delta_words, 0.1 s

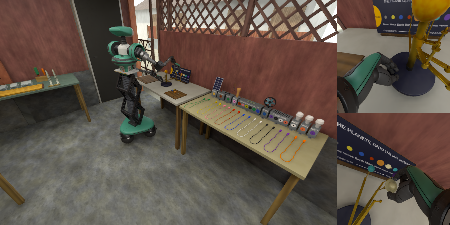R 118 655 2251, 0 100 1, 91 0 42, 24, tips 15 21 124, 15 74 126, 6 45 66, -10 41 59, -22 40 53. L -109 818 2218, 49 85 -20, -38 0 -93, 6, tips 15 -36 124, 24 -57 125, 6 -58 125, -10 -41 66, -22 -39 60. Base. Camera 1659, -1 53 85, 100 1 0

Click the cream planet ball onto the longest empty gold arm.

R left 2 down 5 away 4 tipaway 0 close 15t500505500i500496499m500500500r500500500l500500500 L left 2 down 12 away 1 tipleft 1 open 6t501500501i500500501m500487505r500500500l500500500 B500500500
